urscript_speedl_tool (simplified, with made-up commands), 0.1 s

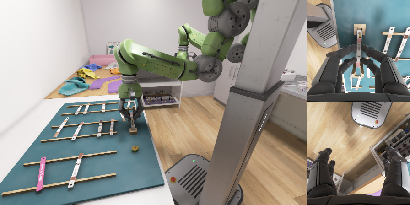R 184 234 912, 0 100 0, -55 0 -84, 126, tips 18 -74 147, 18 74 147, -18 74 147, -18 -74 147. L -88 311 509, 0 100 0, -97 0 -23, 7, tips 19 12 146, 18 -11 146, -18 -12 146, -18 12 146. Base. Camera 370, 1 44 90, 100 -2 0

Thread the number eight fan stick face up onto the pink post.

right: speedl(in_tool([0.000, 0.000, 0.000, 0.00, 0.00, 0.00]), a=5)
right: rq_move(0)
right: set_thumb([0.000, 0.000, 0.000])
right: set_index([0.000, 0.000, 0.000])
right: set_middle([0.000, 0.000, 0.000])
right: set_ring([0.000, 0.000, 0.000])
left: speedl(in_tool([0.000, -0.002, -0.108, 0.00, 0.00, 0.00]), a=5)
left: rq_move(236)
left: set_thumb([0.000, 0.000, 0.000])
left: set_index([0.000, 0.000, 0.000])
left: set_middle([0.000, 0.000, 0.000])
left: set_ring([0.000, 0.000, 0.000])
set_base([0.000, 0.000, 0.00])
